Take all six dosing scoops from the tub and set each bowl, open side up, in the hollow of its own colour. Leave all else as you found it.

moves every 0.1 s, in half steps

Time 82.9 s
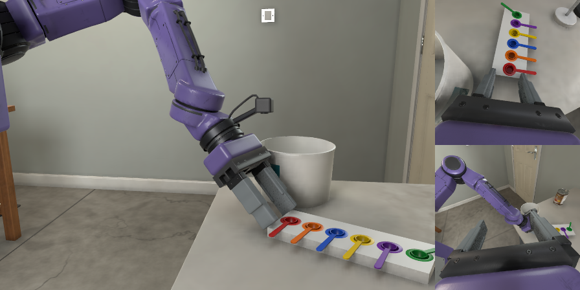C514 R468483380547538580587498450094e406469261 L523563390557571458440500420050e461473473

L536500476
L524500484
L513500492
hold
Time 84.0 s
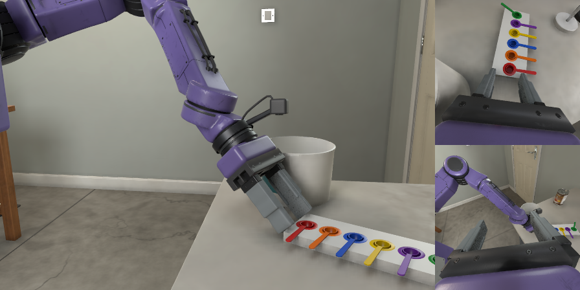C514 R468483380547538580587498451094e406469261 L527563387557570458440500420050e462473468

L473472519e483470519
L460452527
L448424537
L438404543500500502540
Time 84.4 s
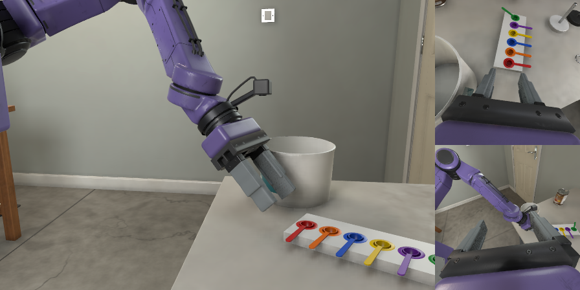C514 R468483380547538580587498451094e406469261 L522557391557570457440500420050e458467473

L433390546500500502540
L433384546500500502523
L436390541
L444400538
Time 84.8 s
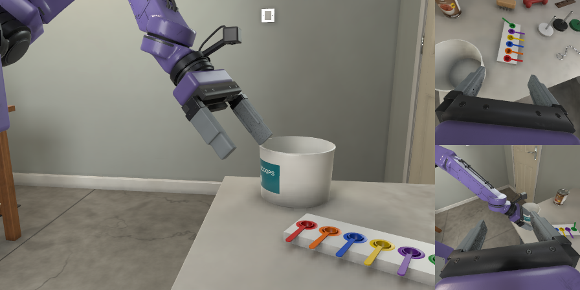C514 R468483380546538580587498451094e406469261 L510536399557570457440500420094e444451481

L456422528e416428504
L471444519e435446497
L486470511e462468492
Le483484495
